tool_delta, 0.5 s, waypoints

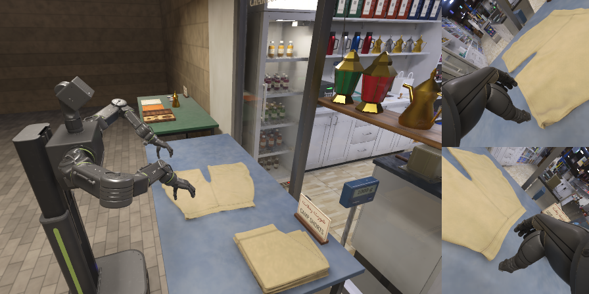R -176 695 912, 2 100 1, 92 -2 39, 65, tips 13 1 105, 17 81 106, 3 78 105, -11 78 102, -24 79 90. L -348 685 1296, 4 100 1, -98 5 -21, 59, tips 12 -6 106, 18 -76 106, 4 -79 105, -10 -78 102, -23 -79 90. Base. Camera 835, 0 43 90, 100 0 0

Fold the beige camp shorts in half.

R506516585499500510477t500512499i500493500m500493500r500496500l500497501 L507520594499500499489t501491499i500507499m500505500r500503500l500502501
